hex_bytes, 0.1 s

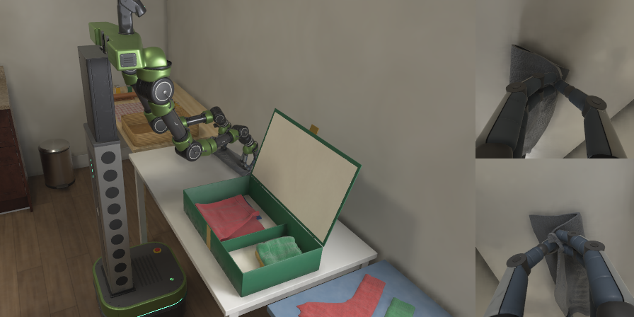R 119 1134 2039, 1 100 0, -90 1 -44, 1, tips 0 -5 145, 12 10 148, -12 15 144. L -31 1138 2294, 0 100 0, 66 0 75, 0, tips 0 9 145, 12 -6 146, -12 -6 146. Base. Camera 1185, 2 47 88, 100 -5 0

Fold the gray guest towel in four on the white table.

80182F7D9800800800FFF8008008008008008008008008008097E07E0800800800FFF800800800800800800800800800800800800
